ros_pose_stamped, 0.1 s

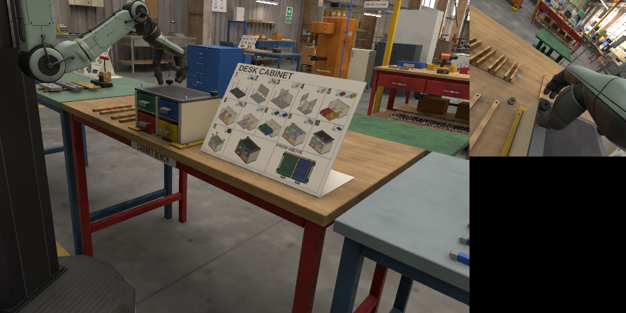R 284 388 1032, 3 4 -100, 60 80 5, 52, tips 19 20 149, 31 92 150, 9 91 150, -13 49 79. Base. Camera 885 -851 1233, -24 91 -34, 96 28 6
pose: {position: {x: 0.2842, y: 0.3877, z: 1.0322}, orientation: {x: 0.314, y: 0.949, z: 0.025, w: 0.009}}
gripper: {position: 0.0523}
thumb: {thumb_x: 0.0192, thumb_y: 0.0200, thumb_z: 0.1488}
index: {index_x: 0.0306, index_y: 0.0917, index_z: 0.1502}
middle: {middle_x: 0.0087, middle_y: 0.0912, middle_z: 0.1503}
ring: {ring_x: -0.0134, ring_y: 0.0486, ring_z: 0.0794}
base: {forward: 0.0000, left: 0.0000, turn_left: 0.000}

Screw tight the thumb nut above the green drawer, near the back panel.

pose: {position: {x: 0.2864, y: 0.3892, z: 1.0321}, orientation: {x: 0.314, y: 0.949, z: 0.002, w: 0.000}}
gripper: {position: 0.0526}
thumb: {thumb_x: 0.0191, thumb_y: 0.0203, thumb_z: 0.1488}
index: {index_x: 0.0304, index_y: 0.0921, index_z: 0.1500}
middle: {middle_x: 0.0087, middle_y: 0.0913, middle_z: 0.1503}
ring: {ring_x: -0.0134, ring_y: 0.0486, ring_z: 0.0796}
base: {forward: 0.0001, left: 0.0000, turn_left: 0.000}
